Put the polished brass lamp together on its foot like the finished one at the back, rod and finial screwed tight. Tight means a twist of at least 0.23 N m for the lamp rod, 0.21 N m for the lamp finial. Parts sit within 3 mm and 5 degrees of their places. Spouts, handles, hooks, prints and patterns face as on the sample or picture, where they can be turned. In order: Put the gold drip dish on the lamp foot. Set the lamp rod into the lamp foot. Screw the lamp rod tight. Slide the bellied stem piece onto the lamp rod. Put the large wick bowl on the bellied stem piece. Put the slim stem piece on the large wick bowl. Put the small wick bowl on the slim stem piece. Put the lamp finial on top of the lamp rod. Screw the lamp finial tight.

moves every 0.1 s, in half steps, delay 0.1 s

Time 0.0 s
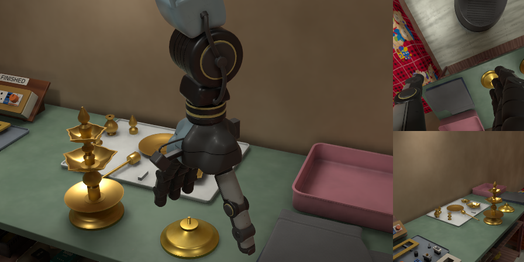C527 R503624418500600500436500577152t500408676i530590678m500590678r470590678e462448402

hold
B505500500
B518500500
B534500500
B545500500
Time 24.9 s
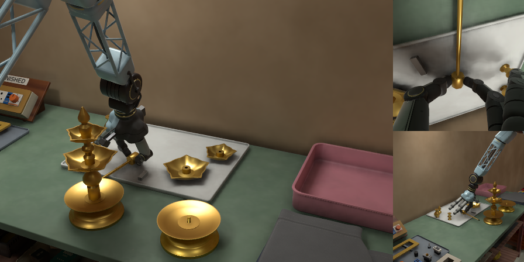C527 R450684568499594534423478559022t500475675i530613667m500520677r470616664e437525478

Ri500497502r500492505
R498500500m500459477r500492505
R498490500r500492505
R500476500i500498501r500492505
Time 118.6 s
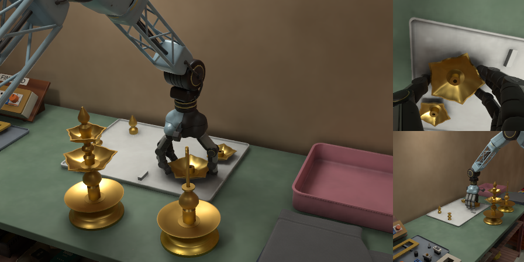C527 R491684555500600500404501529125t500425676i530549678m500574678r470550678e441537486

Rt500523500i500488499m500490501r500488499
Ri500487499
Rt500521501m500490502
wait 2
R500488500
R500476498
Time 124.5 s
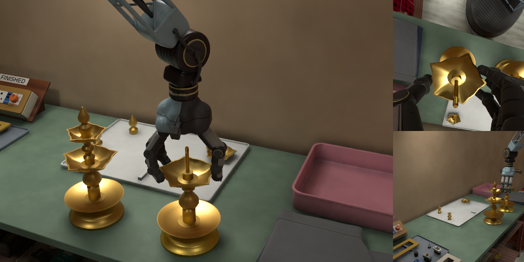C527 R492647486499600500402499521120t500430676i530550678m500573678r470550678e429495436

R500516500
hold
hold
hold
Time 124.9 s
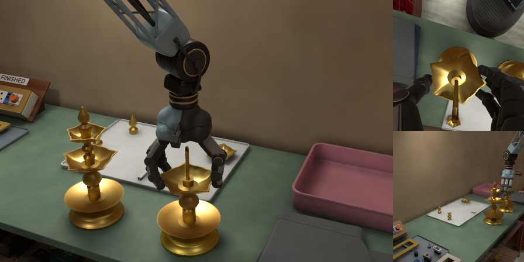C527 R492649486500600500402500521120t500430676i530550678m500573678r470550678e430496437

R500500500t500518501i500494500m500492501r500494500
Rt500512502i500501502m500496501r500501502
Rt500500505i500530501m500504502r500530501
Rt500484502i500553492m500512501r500554492
Rt500479500i500558484m500514500r500562480
Rt500482498i500545479r500544478
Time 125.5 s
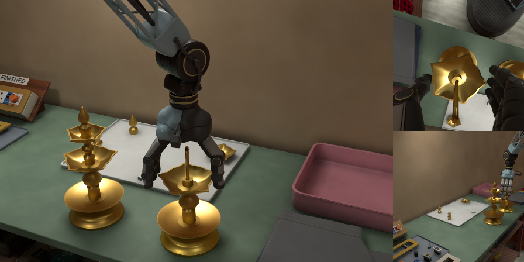C527 R492649486500600500402500521137t500422679i530589677m500582680r470591677e430496437

Rt500490498m500505499r500521486
Rt500495498i500512491r500509493
Rr500504497
R500498502t500500499m500499500
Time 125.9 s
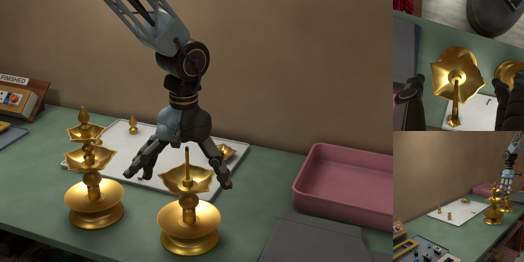C527 R492649486500600500402500521152t500409677i530624658m500590678r470623658e430496437

R502492516t500504500m500495500r500501499
R507486535502500500500t500508500m500492500
R506480559504502500500t500510500m500490500
R503480577506502501500t500510499m500490499
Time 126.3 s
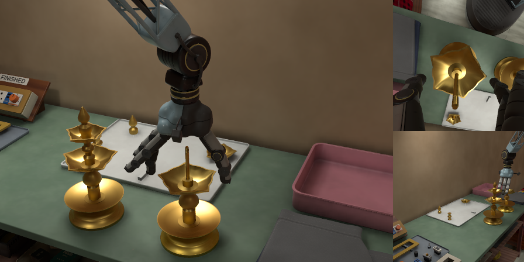C527 R493647490500600501402499521145t500414677i530624658m500583679r470624657e430496438

R495484594t500509499m500490499e497514536
R488492605506500499500t500507499m500490499e496518544
R478498608506500499500t500506500m500490500e496520546
R472504606506502501500t500506500m500490500e498522546
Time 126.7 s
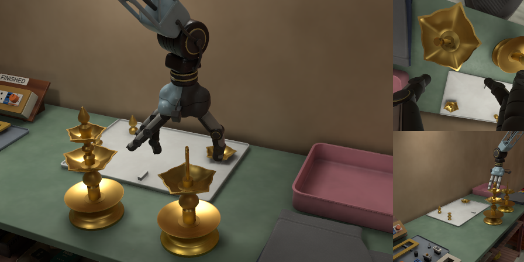C527 R491645513500600505403499522119t500426676i530624658m500568678r470625657e430500447

R466510603506502501500t500507500m500489500
R462516603506502501500t500508500m500489500
R456516600508500499500t500509500m500489500
R452516598508500499500t500509500m500489500
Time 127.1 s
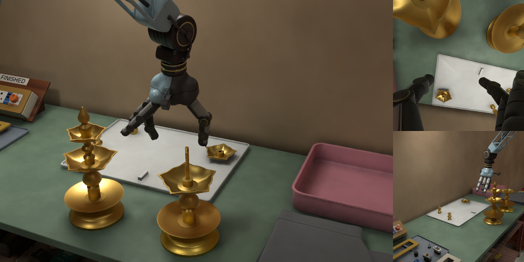C527 R484647531499600508403498524101t500432676i530624658m500557678r470625657e429504455

R445518593508502501500t500509500m500489500
R439518591506502501500t500509500m500495500e479522548
R432518586506502501500t500509500m500495500e471520547
R426516583506500499500t500509500
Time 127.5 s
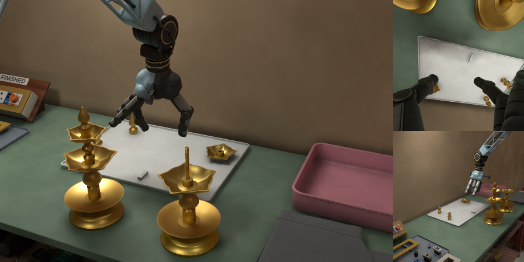C527 R471651553499599512403496525079t500444676i530624658m500546678r470625657e425510467

R423518575506500499500t500509500
R419518571508500501500t500500499
R414516564508502501500t500504499i500499500m500491499r500498502
R410518560506502501500t500501500i500501499m500499500r500501500
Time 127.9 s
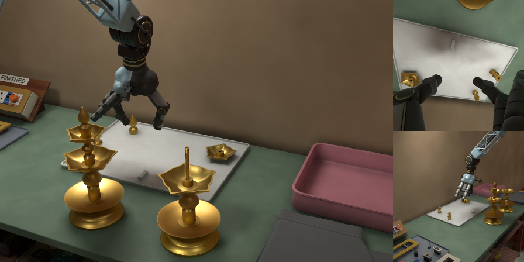C527 R454655568500599516403495525070t500449676i530623659m500542678r470624657e419513474

R406516557506500499500t500505500m500502500e451512533
R404518555506500501500e449514531
R405520553506502501500i500504496
R409526552506502501500i500503497
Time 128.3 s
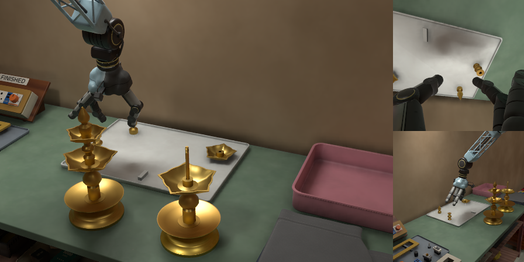C527 R437658578500598519403495526067t500453676i530622659m500543678r470624658e411515479

R417530546506500501500i500503497
R430534538506500501500i500504496
R458536524506502501500
R479534514
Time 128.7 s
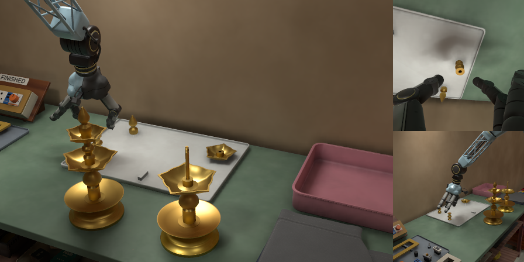C527 R421665587500597523404494526067t500454676i530622659m500544678r470624658e403520486

R494522503
hold
hold
hold
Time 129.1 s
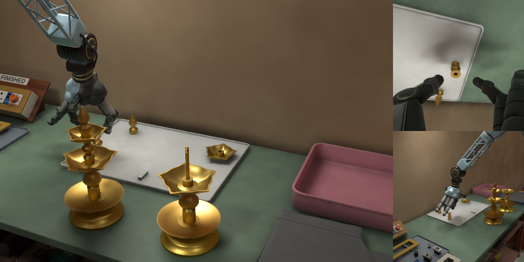C527 R419668588500597524404493527067t500454676i530622659m500544678r470624658e402523488

hold
hold
R502502500t500503500i500503498m500497500r500501499
R502506500t500505500m500495500
R502510500
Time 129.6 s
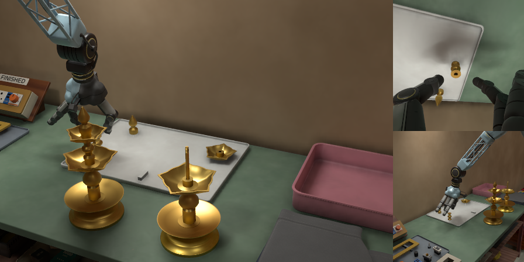C527 R420669588500597524404493527064t500455676i530623658m500542678r470623658e402523488

R504510500502500498500t500505500m500495500
R504514500t500505500m500495500
R504516502t500505500
R502518500t500505500m500495500
